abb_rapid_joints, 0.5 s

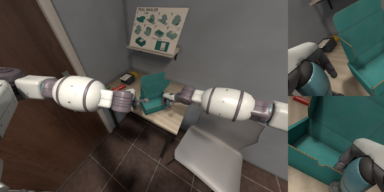R joints 105 36 -103 100 52 -39 46, 736 15 827, -1 8 -100, 79 61 4, 9, tips 22 44 153, 30 72 155, 6 75 154. L joints 103 61 -99 138 25 -90 113, 599 216 938, 22 -5 -97, -87 -46 -17, 25, tips 22 -26 154, 23 -90 155, 8 -54 93. Torso joints 461. Base. Head 18 44. Camera 204 25 1424, 69 22 -69, 30 -95 0
T_ROB_R: MoveAbsJ [104.5,35.8,-103.3,100.2,52.4,-38.6,45.9], vmax, fine, tool0;
T_ROB_R: g_MoveTo 9.1;
T_ROB_R: Set_thumb [21.5,43.9,153.3];
T_ROB_R: Set_index [29.9,72.4,154.7];
T_ROB_R: Set_middle [5.9,74.6,154.1];
T_ROB_L: MoveAbsJ [103.4,61.1,-98.9,138.1,24.8,-89.8,112.9], vmax, fine, tool0;
T_ROB_L: g_MoveTo 25.3;
T_ROB_L: Set_thumb [21.5,-26.4,153.6];
T_ROB_L: Set_index [22.5,-90.1,154.6];
T_ROB_L: Set_middle [8.1,-54.0,92.6];
Set_torso [461.3];
Set_base [0.0,0.0,0.0];
Set_head [17.5,43.8];

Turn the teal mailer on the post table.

T_ROB_R: MoveAbsJ [104.5,35.8,-103.4,100.2,52.5,-38.6,45.8], vmax, fine, tool0;
T_ROB_R: g_MoveTo 0.0;
T_ROB_R: Set_thumb [21.6,49.6,153.0];
T_ROB_R: Set_index [29.9,68.1,154.9];
T_ROB_R: Set_middle [6.0,67.0,154.7];
T_ROB_L: g_MoveTo 25.1;
T_ROB_L: Set_thumb [21.4,-26.1,153.6];
T_ROB_L: Set_index [22.4,-89.7,154.6];
T_ROB_L: Set_middle [8.0,-54.2,92.9];
Set_base [-0.1,0.1,0.0];
